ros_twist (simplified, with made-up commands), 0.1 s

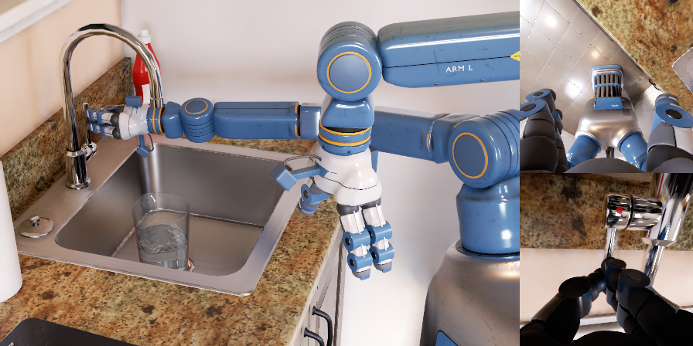R 495 -830 1041, 80 -60 -6, 60 80 0, 0, tips 0 -6 116, 17 3 117, -15 5 118. L 446 -5 1228, 0 0 -100, 0 -100 0, 115, tips 0 72 116, 15 -71 117, -15 -71 117. Camera 920 670 1766, -41 -77 -49, -88 47 0

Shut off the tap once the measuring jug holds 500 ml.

right_twist: {linear: {x: 0.000, y: 0.000, z: 0.000}, angular: {x: 0.00, y: 0.00, z: 0.00}}
right_gripper: {position: 0.000}
right_thumb: {thumb_x: 0.000, thumb_y: 0.000, thumb_z: 0.000}
right_index: {index_x: 0.000, index_y: 0.000, index_z: 0.000}
right_middle: {middle_x: 0.000, middle_y: 0.000, middle_z: 0.000}
left_twist: {linear: {x: 0.000, y: 0.000, z: 0.000}, angular: {x: 0.00, y: 0.00, z: 0.00}}
left_gripper: {position: 0.115}
left_thumb: {thumb_x: 0.000, thumb_y: 0.000, thumb_z: 0.000}
left_index: {index_x: 0.000, index_y: 0.000, index_z: 0.000}
left_middle: {middle_x: 0.000, middle_y: 0.000, middle_z: 0.000}
